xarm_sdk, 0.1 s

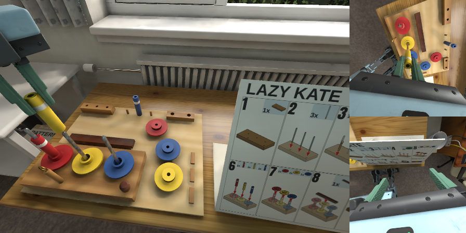R 320 -418 342, 0 0 -100, 0 -100 0, 110. L 438 215 249, 0 -1 -100, 78 -63 0, 19. Base. Head -3 46. Camera 241 -4 409, 69 -3 -72, -5 -100 0
right.set_servo_cartesian([319.9, -417.7, 342.5, 180.0, 0.0, 0.0])
right.set_gripper_position(850)
left.set_servo_cartesian([438.1, 214.7, 248.9, 179.8, 0.3, 50.9])
left.set_gripper_position(147)
base.move(0.0, 0.0, 0.0)
head.move(-2.8, 46.2)

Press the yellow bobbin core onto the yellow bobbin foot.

right.set_servo_cartesian([320.0, -417.7, 342.4, 180.0, 0.0, 0.0])
left.set_servo_cartesian([438.2, 214.6, 246.9, 179.7, 0.4, 50.9])
left.set_gripper_position(60)
base.move(0.0, 0.1, 0.0)
